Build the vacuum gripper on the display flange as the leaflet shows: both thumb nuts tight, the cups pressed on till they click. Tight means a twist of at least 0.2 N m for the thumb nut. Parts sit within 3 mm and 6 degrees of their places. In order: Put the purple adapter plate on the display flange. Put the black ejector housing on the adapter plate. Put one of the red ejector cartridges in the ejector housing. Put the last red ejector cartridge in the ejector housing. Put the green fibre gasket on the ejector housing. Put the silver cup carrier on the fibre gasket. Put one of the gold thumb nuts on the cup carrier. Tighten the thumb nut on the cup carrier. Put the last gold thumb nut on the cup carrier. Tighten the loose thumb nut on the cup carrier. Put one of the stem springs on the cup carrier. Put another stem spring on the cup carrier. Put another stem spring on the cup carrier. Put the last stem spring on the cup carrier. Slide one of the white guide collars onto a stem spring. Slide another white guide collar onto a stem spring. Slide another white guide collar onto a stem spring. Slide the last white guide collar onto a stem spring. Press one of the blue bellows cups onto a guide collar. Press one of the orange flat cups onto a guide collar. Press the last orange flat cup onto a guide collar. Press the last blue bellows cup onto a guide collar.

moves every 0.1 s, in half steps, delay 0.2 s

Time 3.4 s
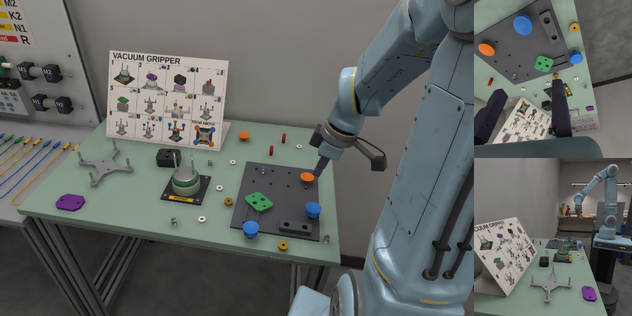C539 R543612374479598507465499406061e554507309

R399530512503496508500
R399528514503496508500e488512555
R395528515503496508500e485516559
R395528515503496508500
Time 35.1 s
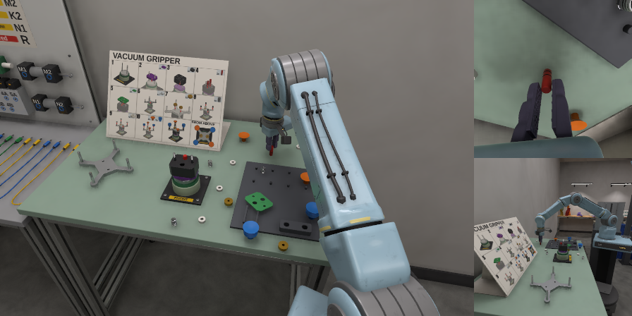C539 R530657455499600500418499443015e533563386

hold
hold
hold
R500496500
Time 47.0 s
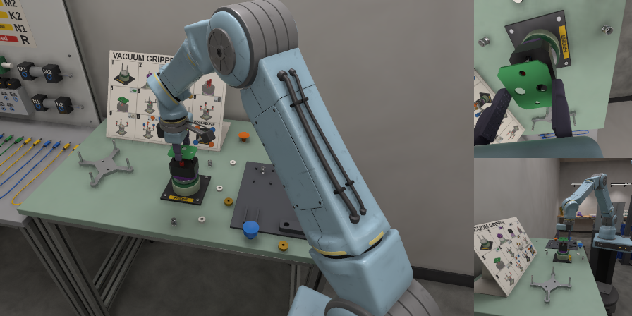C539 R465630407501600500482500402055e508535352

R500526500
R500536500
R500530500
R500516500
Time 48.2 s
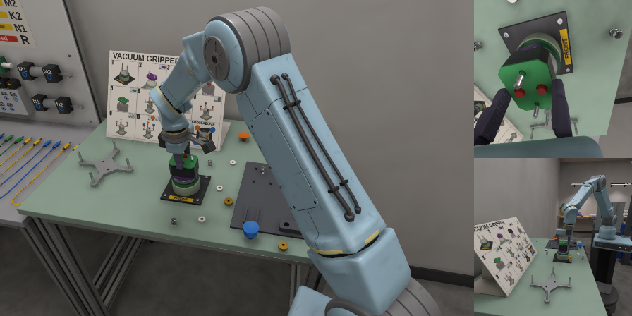C539 R465638407500600501482501402055e506539354

R500490500
R498470498
R484454503500504504460
R463450515501512510460
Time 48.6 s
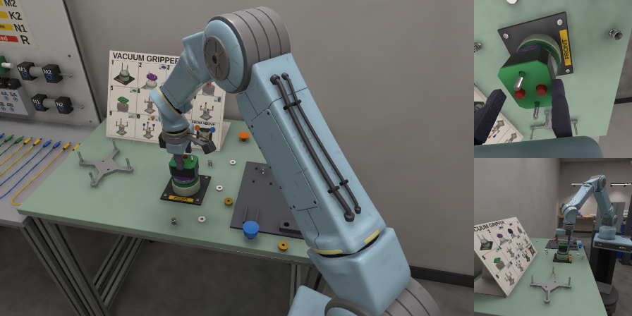C539 R465638407500600500482500402063e506538354

R440472527503520516460
R427510534506524520500
R419536539508528521500
R417544541508528523500
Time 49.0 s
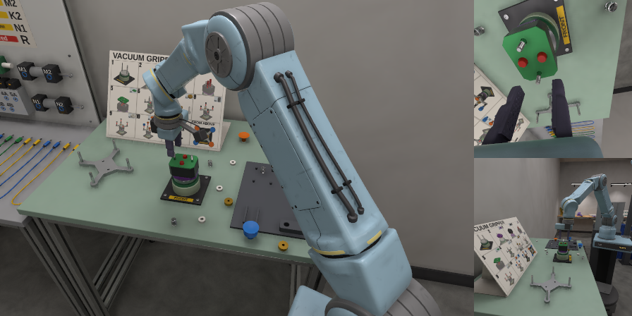C539 R458629410494600502474500404031e506537353

R419542541510528523500
R417544543512530523500
R419544541512528521500
R423540540514526521500
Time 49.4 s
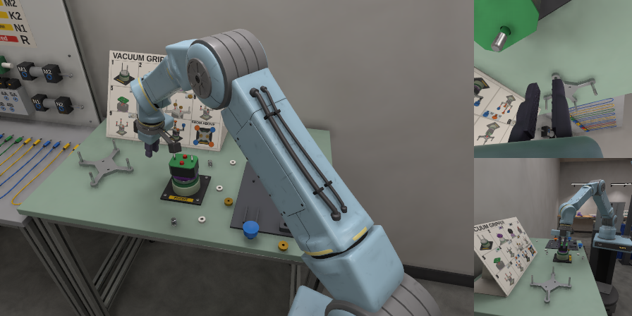C539 R440637418479597510454500411017e498548358

R433540536511524517500
R452538526509516511500
R475528516
R493512509502502502500
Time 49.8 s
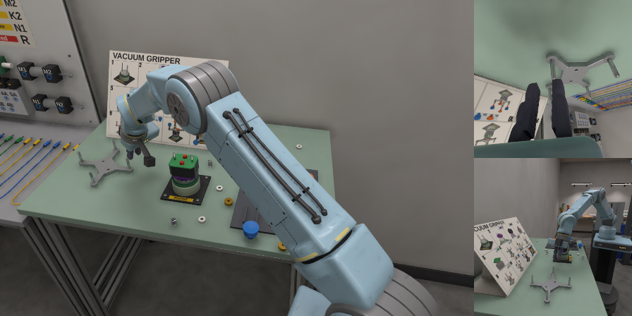C539 R426645426470593522439499421017e488561360

hold
R500500500
hold
R500504500
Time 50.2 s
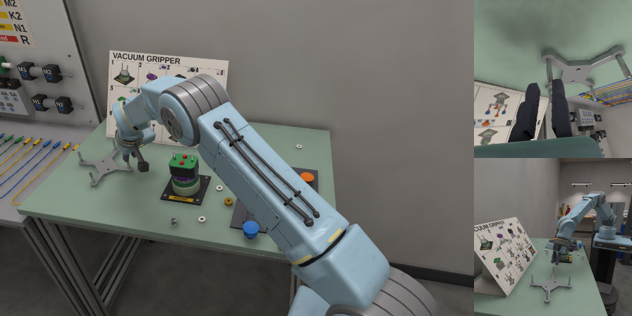C539 R421650429468591526435499424017e486566361

R498510502
R494518504502500502500
R493522507
R493524507
R491524507
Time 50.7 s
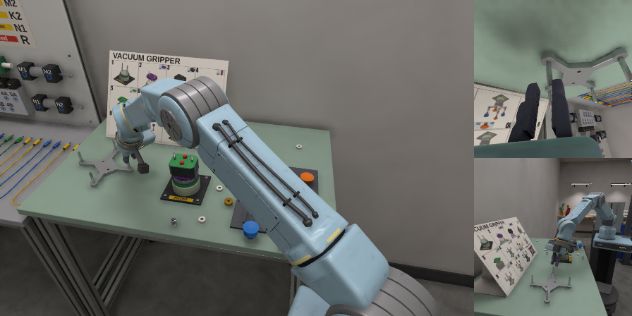C539 R420651429468591526435499424017e486568362

R491524507
R491524507
R495520506500500500494
R498510504
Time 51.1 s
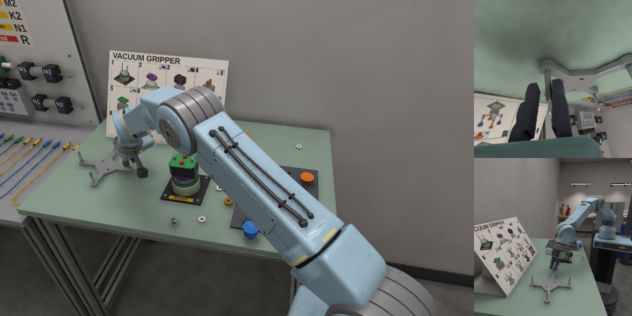C539 R418657431467590527435499424017e484573363

hold
R500498502
R500500502500500500489
R500500500
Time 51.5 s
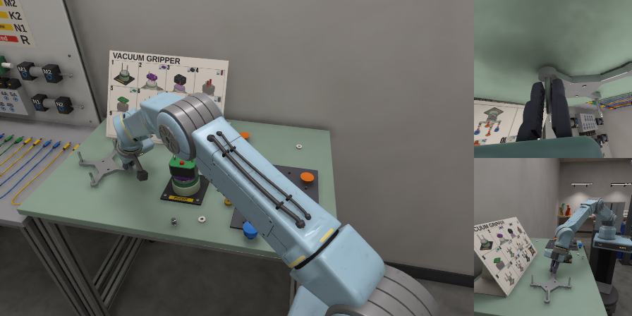C539 R418660431467591527435499424011e484576364

R500500500
hold
R502492498
R507480493
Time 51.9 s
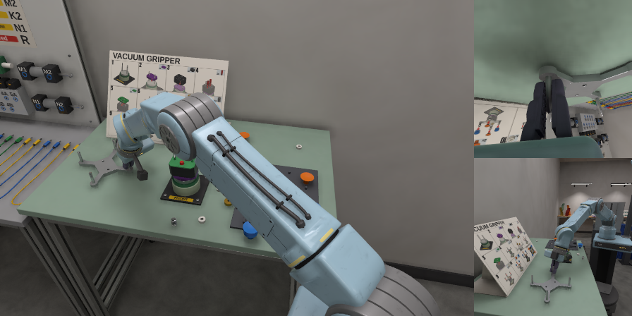C539 R418660432467591527435499424007e484576364

R513462489
R521450486
R523448486500498502500
R521458488
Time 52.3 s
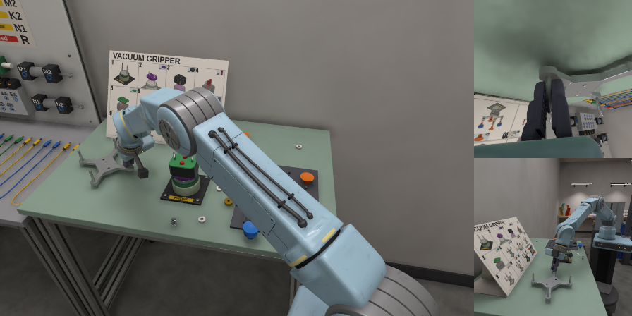C539 R419656430468591527435499424007e485572363

R514476495500498500500
R506488498
hold
R500498500500500502500
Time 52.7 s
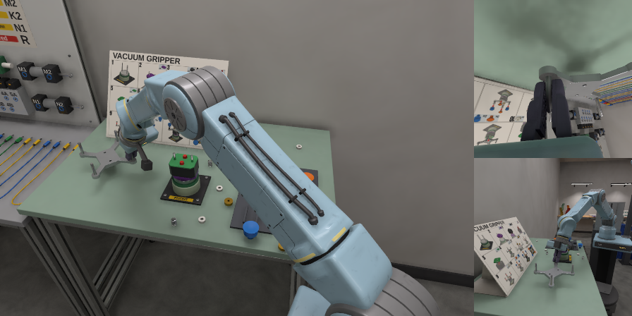C539 R423647428467591526436499423007e488562361

hold
R500488500
R504468500500498502500
R518446499500494502500
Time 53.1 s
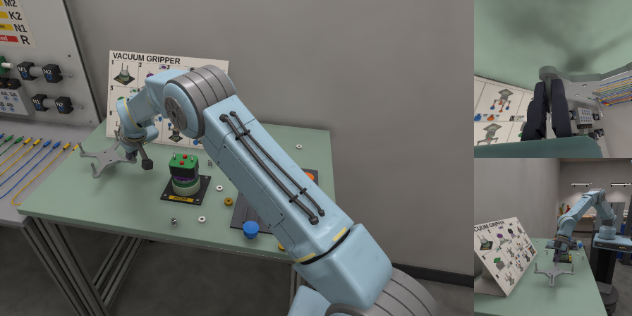C539 R424647428467591526436499423007e489562361

R540434499500486502500
R562438497500478502500
R582452495500472500500
R592464493500468500500
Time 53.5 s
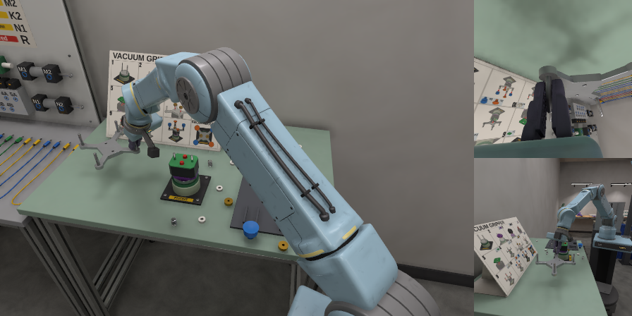C539 R428637428466591524441499419007e494554360

R594470492500466502500
R594470492500466502500e589460513
R596470492500466502500
R594470490498466502500
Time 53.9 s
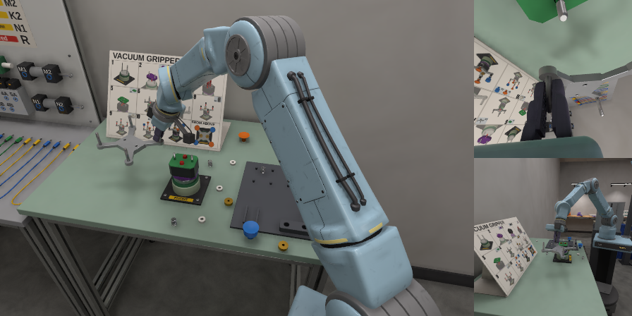C539 R449628426460591515464500407007e513542364

R596470492498466502500
R596474494498466502500
R590482493498468502500
R570500494498474502500
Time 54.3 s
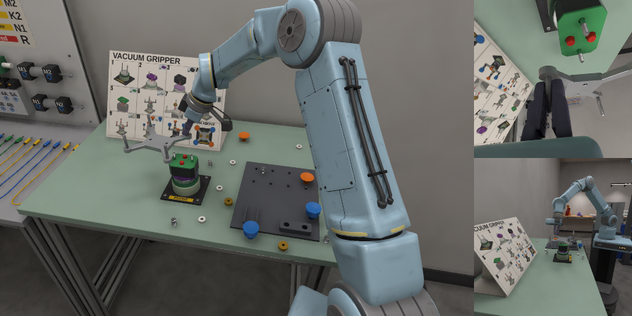C539 R469621425457590504489500401007e532535365

R540522497498486502500
R514526499
R504514500500498500500
hold
